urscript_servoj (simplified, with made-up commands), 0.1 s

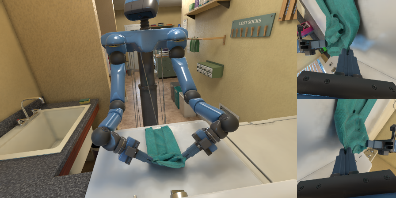R joints 5 39 65 55 -93 -24, 683 -87 1007, 14 81 -57, -53 55 65, 4. L joints 4 43 57 56 -94 -29, 691 72 1008, 8 -82 -56, 57 50 -65, 3. Torso joints 695. Base. Camera 1113 -103 1478, -91 7 -40, 11 99 -7
right: servoj([0.0897, 0.6724, 1.1275, 0.9623, -1.6311, -0.4242])
right: rq_move(245)
left: servoj([0.0670, 0.7465, 0.9926, 0.9734, -1.6371, -0.5082])
left: rq_move(246)
set_torso([0.695])
set_base([0.000, 0.000, 0.0000])

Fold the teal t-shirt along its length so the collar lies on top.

right: servoj([0.1093, 0.6375, 1.1665, 1.0391, -1.6259, -0.5428])
right: rq_move(252)
left: servoj([0.0838, 0.7002, 1.0555, 1.0470, -1.6339, -0.6113])
left: rq_move(251)
